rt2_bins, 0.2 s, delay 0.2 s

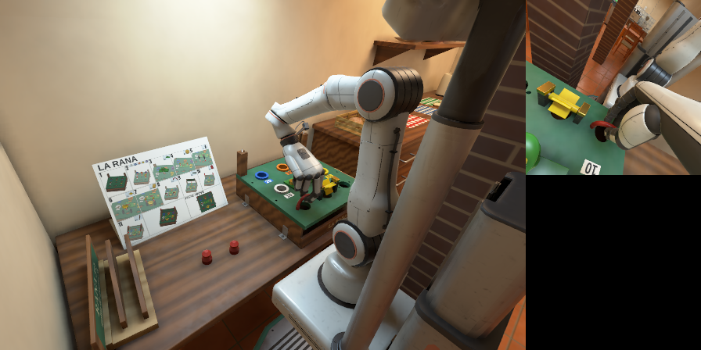R 335 -103 162, -3 -5 -100, -100 4 3, 7, tips 21 51 176, 34 78 178, 9 80 178, -15 61 79, -31 60 73. Base. Camera -142 527 705, 64 -56 -52, -63 -77 5

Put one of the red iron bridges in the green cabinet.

0 128 127 130 128 128 128 232 128 126 128 128 130 128 128 130 128 128 128 128 128 128 128 128 128 128
